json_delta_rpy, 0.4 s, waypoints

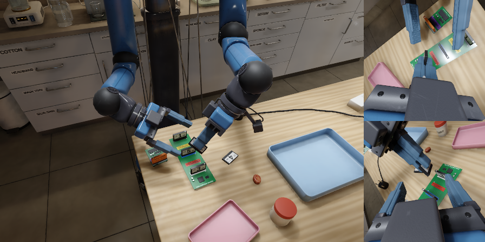R 549 -190 960, 53 72 -44, 67 -68 -30, 84. L 592 -154 967, -6 -55 -83, -67 64 -37, 5. Camera 942 -363 1445, -65 29 -70, 41 91 0

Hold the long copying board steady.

{"right": {"position": {"x": -18.3, "y": 5.7, "z": -10.5}, "rotation": {"roll": -6.9, "pitch": -0.9, "yaw": -15.5}}, "left": {"position": {"x": -1.7, "y": -2.1, "z": -3.6}, "rotation": {"roll": 10.1, "pitch": 1.8, "yaw": 13.6}, "grip": 0.00}}
